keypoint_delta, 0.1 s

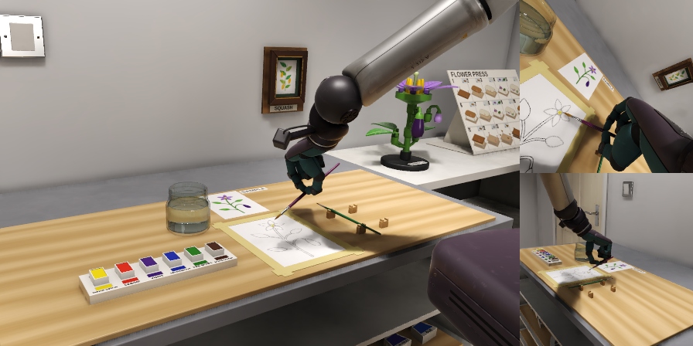R 106 297 874, 23 96 15, -51 -1 86, 0, tips 18 37 106, 19 53 108, 7 44 65, -10 42 58, -21 40 53. Base. Camera 359, 1 28 96, 100 -4 0

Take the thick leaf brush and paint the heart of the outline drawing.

R495508495502501497498500505t500503499i501496498m500500501r500500500l501500500 B500500500
